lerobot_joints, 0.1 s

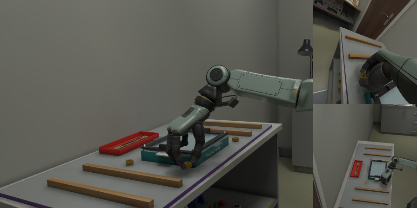R joints 22 10 92 28 -77 -51, 595 -97 49, 0 0 -100, 88 48 0, 15, tips 20 39 148, 31 75 150, 8 72 149, -13 48 74. Torso joints 709. Base. Camera 451 880 370, 22 -96 -15, -97 -22 -6
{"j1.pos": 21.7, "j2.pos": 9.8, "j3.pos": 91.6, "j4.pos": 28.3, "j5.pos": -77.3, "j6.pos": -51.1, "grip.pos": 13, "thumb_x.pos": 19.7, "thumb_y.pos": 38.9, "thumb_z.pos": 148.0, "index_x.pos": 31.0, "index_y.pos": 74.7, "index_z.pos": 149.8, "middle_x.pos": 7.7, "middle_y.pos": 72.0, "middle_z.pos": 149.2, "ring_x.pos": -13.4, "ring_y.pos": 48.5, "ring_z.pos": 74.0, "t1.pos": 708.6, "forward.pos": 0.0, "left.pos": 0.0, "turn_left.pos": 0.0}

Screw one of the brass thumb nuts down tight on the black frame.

{"j1.pos": 23.1, "j2.pos": 14.1, "j3.pos": 89.5, "j4.pos": 33.1, "j5.pos": -86.7, "j6.pos": -62.3, "grip.pos": 0, "thumb_x.pos": 20.5, "thumb_y.pos": 51.4, "thumb_z.pos": 144.6, "index_x.pos": 29.7, "index_y.pos": 67.2, "index_z.pos": 147.8, "middle_x.pos": 7.7, "middle_y.pos": 67.0, "middle_z.pos": 147.5, "ring_x.pos": -13.4, "ring_y.pos": 49.5, "ring_z.pos": 71.0, "t1.pos": 708.7, "forward.pos": 0.0, "left.pos": -0.1, "turn_left.pos": 0.0}
